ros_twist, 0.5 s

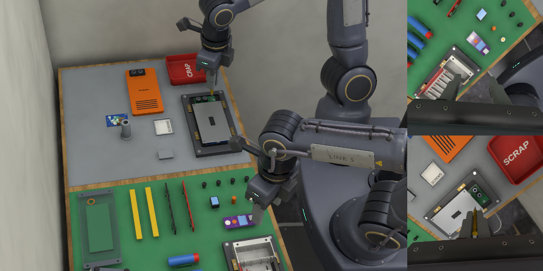R 397 -216 102, 0 0 -100, -45 -89 0, 7. L 311 178 121, 0 0 -100, -68 -73 0, 54. Base. Camera 512 827 1069, -7 -67 -74, -100 5 4

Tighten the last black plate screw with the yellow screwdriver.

right_twist: {linear: {x: 0.025, y: 0.005, z: -0.002}, angular: {x: 0.01, y: 0.00, z: 2.08}}
right_gripper: {position: 0.004}
left_twist: {linear: {x: 0.000, y: 0.000, z: 0.000}, angular: {x: 0.00, y: 0.00, z: 0.00}}
left_gripper: {position: 0.054}
cmd_vel: {linear: {x: 0.000, y: 0.000}, angular: {z: 0.000}}
